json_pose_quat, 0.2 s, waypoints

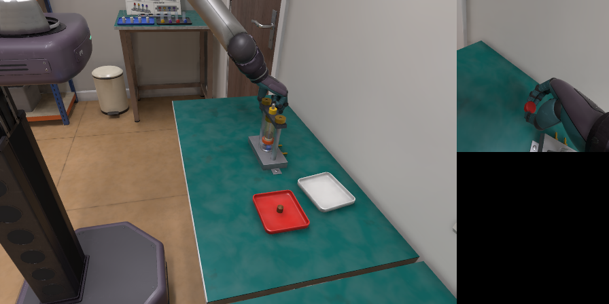R 647 83 55, 1 0 -100, 100 -1 1, 19, tips 15 29 124, 24 63 125, 6 63 125, -10 41 57, -22 41 52. Base. Camera 306 -677 485, 21 78 -59, 97 -23 5
{"arm": {"position": [0.647, 0.083, 0.055], "rotation": [0.002, 0.709, 0.705, 0.002], "gripper": 0.019, "thumb": [0.015, 0.029, 0.124], "index": [0.024, 0.063, 0.125], "middle": [0.006, 0.063, 0.125], "ring": [-0.010, 0.041, 0.057], "little": [-0.022, 0.041, 0.052]}, "base": [0.000, 0.000, 0.000]}

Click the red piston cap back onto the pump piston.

{"arm": {"position": [0.640, 0.065, 0.112], "rotation": [0.000, 0.709, 0.705, -0.003], "gripper": 0.005, "thumb": [0.018, 0.054, 0.114], "index": [0.022, 0.050, 0.121], "middle": [0.005, 0.051, 0.120], "ring": [-0.010, 0.042, 0.056], "little": [-0.021, 0.041, 0.052]}}
